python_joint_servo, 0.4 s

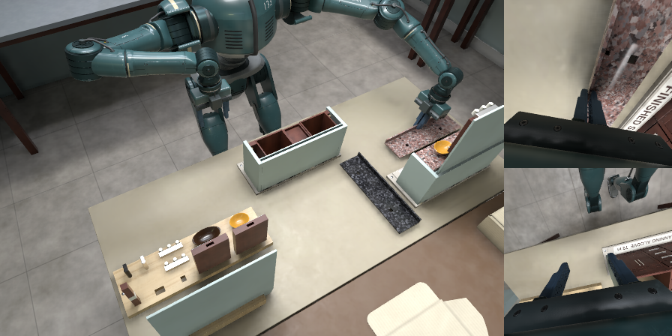R joints 124 64 -116 141 -77 82 75, 288 -218 211, 1 0 -100, 3 100 0, 71. L joints 83 53 -113 44 120 -70 75, 517 500 32, 0 -20 -98, 100 1 0, 4. Torso joints 383. Base. Camera 1047 -494 1039, -52 28 -81, 48 88 0
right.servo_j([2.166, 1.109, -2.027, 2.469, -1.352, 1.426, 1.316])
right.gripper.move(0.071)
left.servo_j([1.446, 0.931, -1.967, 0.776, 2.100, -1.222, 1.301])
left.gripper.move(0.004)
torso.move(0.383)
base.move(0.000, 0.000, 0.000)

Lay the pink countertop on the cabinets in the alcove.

right.servo_j([2.169, 1.110, -2.025, 2.469, -1.349, 1.428, 1.315])
left.servo_j([1.541, 0.959, -2.030, 0.836, 2.110, -1.244, 1.331])
left.gripper.move(0.000)
torso.move(0.382)
